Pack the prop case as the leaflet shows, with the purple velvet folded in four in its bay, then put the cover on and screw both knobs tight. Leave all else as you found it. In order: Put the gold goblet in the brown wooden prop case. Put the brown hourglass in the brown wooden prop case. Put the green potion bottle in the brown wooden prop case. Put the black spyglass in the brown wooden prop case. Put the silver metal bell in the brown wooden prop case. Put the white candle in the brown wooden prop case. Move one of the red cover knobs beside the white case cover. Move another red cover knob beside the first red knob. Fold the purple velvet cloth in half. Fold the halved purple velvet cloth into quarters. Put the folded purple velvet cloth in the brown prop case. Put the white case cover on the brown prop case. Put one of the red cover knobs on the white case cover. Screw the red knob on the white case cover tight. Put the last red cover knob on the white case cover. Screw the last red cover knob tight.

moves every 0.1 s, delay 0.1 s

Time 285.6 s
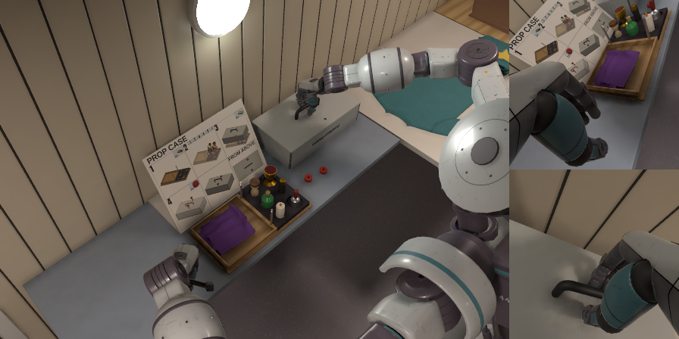C550 R555826599500600500453500588022t521537653i530579654m506579655e678739558 L460815411500600501498501400034t521469654i530415655m506414655e509746286

Rt500504500i500495500m500495500
Rt500504500i500495500m500495500
R500499500t500504500i500495500m500495500
Rt500504500i500495500m500495500
Rt500505500i500495500m500495500
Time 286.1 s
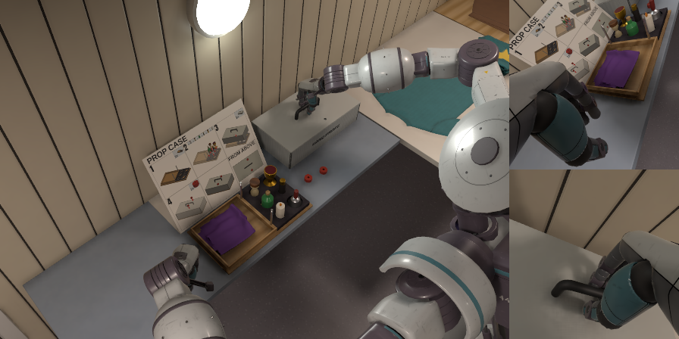C550 R555826599500600500453500588009t522542653i530572655m506571655e678739558 L460815411500600501498501400034t521469654i530415655m506414655e509746286

Rt500505500i500495500m500495500
Rt500505500i500495500m500496500
Rt499505500
Rt500504499i500496499m500498499
Rt502517494i499488495m500494497
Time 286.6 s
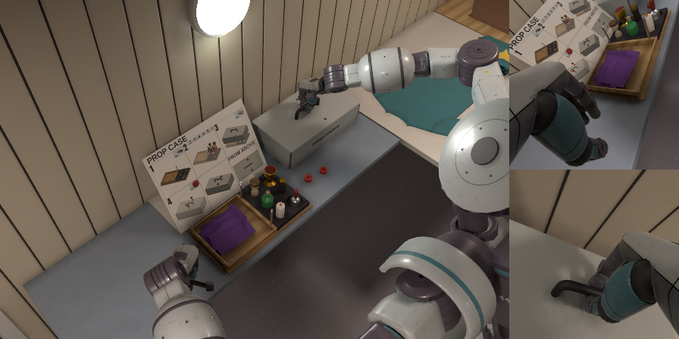C550 R555826599500600500453500588000t522549654i530566655m506565655e678739558 L460815411500600501498501400034t521469654i530415655m506414655e509746286

Rt504529487i499480491m501490495
Rt505534483i499477488m501490494
R500496500t505532484i499478489m501492495
R501477498t505532484i499477489m500492496
R504457493e510480498
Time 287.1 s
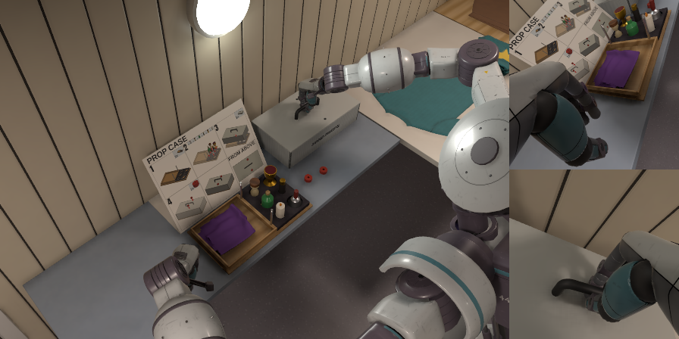C550 R555826599500600500453500588000t521553652i530564654m507561652e678739558 L460815411500600500498500400034t521469654i530415655m506414655e509746286

R510450482500499500500e518476497
R517456472t505531485e524482496
R521460467500499499500e528485495
R522463464e528483494
R519466462499499499500e525485494
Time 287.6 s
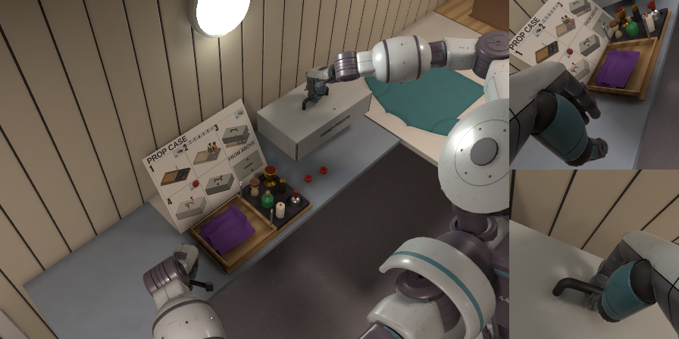C550 R561803589499600501452499588000t521553652i529565654m506560653e689730556 L460814411500600501498501400034t521469654i530415655m506414655e509747286

R514466461e519488495
R508473458499499499500e508488496
R499478454e497487498
R491484451e485485499
R484487449e476484500
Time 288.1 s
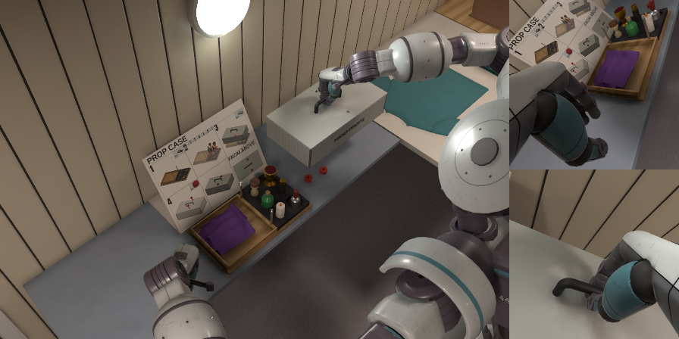C550 R568788567499600500451499587000t521553652i529565654m506560653e696723554 L460815411500600501498501400034t521469654i530415655m506414655e509747286

R480491449i500476488m501493497e469487501
R475491452e462485500
R470495456e455485499
R464497459m500493496e450487498
R461498460i499477489e445489495
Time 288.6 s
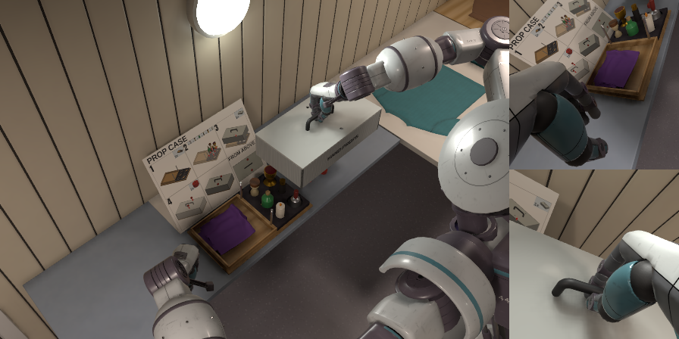C550 R556783541500600500451500587000t521553652i530564654m507561653e679716554 L460815411500600500498500400034t521469654i530415655m506414655e509747286

R460499461e445491493
R460499461e445491490
R460499461e446492488
R461499462e448494486
R461499462e448495483
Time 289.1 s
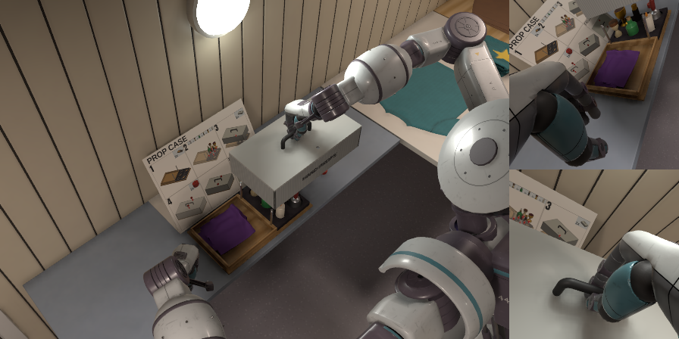C550 R535783519500600500451500587000t521553652i529564654m506560653e650710549 L460815411500600500498500400034t521469654i530415655m506414655e509747286

R460499462e447497480
R460499462e449495477
R460499462i499476488e451498476
R461500462e452500474
R467504467e460502477
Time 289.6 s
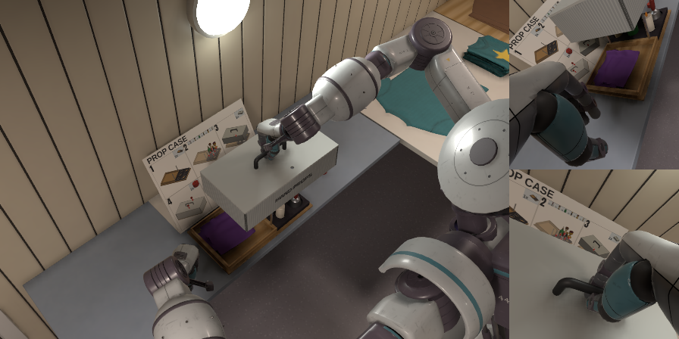C550 R513783499501600500451501587000t521553652i530564654m506560653e622708538 L460815411500600500498500400034t521469654i530415655m506414655e509747286

R474509474e469505482
R486516486e481510491
R495520496e491511498
R500514501
R501504501
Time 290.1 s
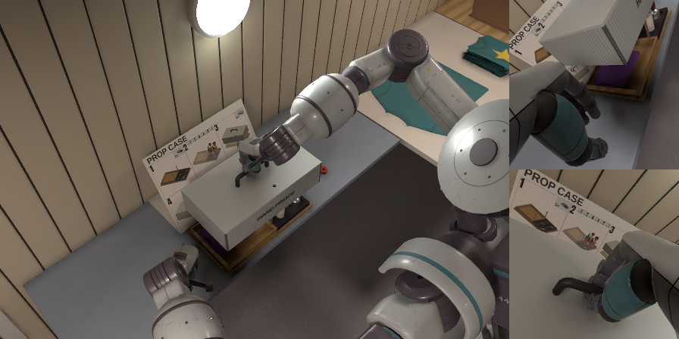C550 R502790487501600500451501587000t521553652i530564654m506560653e607712530 L460815411500600500498500400034t521469654i530415655m506414655e509747286

Rm501494497
hold
hold
hold
R500501500501499501500
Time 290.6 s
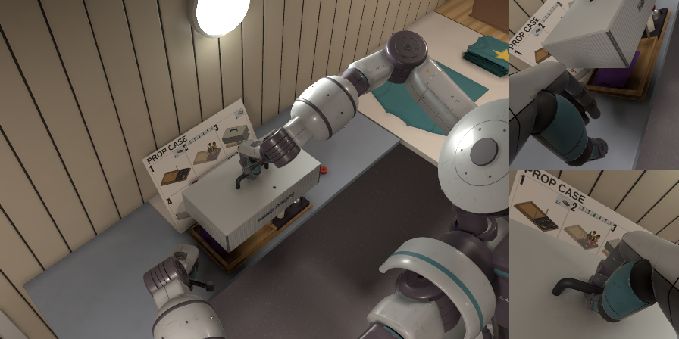C550 R502791487500600500451500587000t521553652i530564654m506560653e607713530 L460815411500600501498501400034t521469654i530415655m506414655e509747286

R499504499501498502500
R498509498501498502500
R499516499500499502500
R499525499e497512502
R500532500e495514501
